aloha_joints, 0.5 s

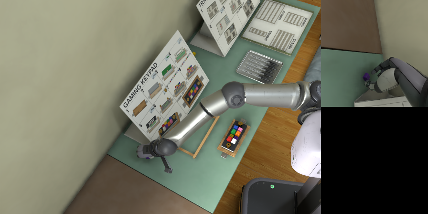R joints 105 -6 34 57 91 41 -121, 657 10 23, 5 -30 -95, 99 16 0, 12, tips 12 22 104, 12 56 105, 6 37 62, -8 34 55. Torso joints 746. Base. Camera 376 534 1312, 18 -50 -85, -98 -18 -10
[1.834, -0.110, 0.591, 1.001, 1.591, 0.715, -2.119, 0.15, 0.012, 0.022, 0.104, 0.012, 0.056, 0.105, 0.006, 0.037, 0.062, -0.008, 0.034, 0.055, 0.746, 0.000, 0.000, 0.000]

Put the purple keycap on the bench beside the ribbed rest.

[1.819, -0.110, 0.582, 0.996, 1.579, 0.703, -2.108, 0.15, 0.012, 0.022, 0.104, 0.012, 0.056, 0.105, 0.006, 0.037, 0.062, -0.008, 0.034, 0.055, 0.746, 0.000, 0.000, 0.000]
